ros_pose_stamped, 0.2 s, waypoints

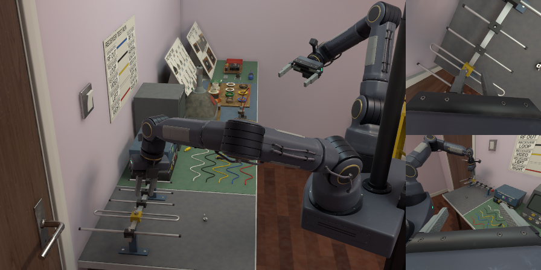R 384 -280 358, 24 93 -28, 97 -23 7, 110. L 570 431 169, 18 11 -98, -60 -78 -20, 32. Base. Camera -204 1353 958, 47 -76 -45, -85 -52 1
right_pose: {position: {x: 0.3842, y: -0.2801, z: 0.3582}, orientation: {x: -0.615, y: -0.513, z: -0.487, w: 0.349}}
right_gripper: {position: 0.1100}
left_pose: {position: {x: 0.5701, y: 0.4311, z: 0.1691}, orientation: {x: -0.940, y: 0.323, z: -0.068, w: 0.083}}
left_gripper: {position: 0.0322}
base: {forward: 0.0000, left: 0.0000, turn_left: 0.000}

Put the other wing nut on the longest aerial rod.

right_pose: {position: {x: 0.3842, y: -0.2800, z: 0.3582}, orientation: {x: -0.615, y: -0.513, z: -0.487, w: 0.348}}
left_pose: {position: {x: 0.5617, y: 0.4106, z: 0.1673}, orientation: {x: -0.955, y: 0.253, z: -0.106, w: 0.116}}
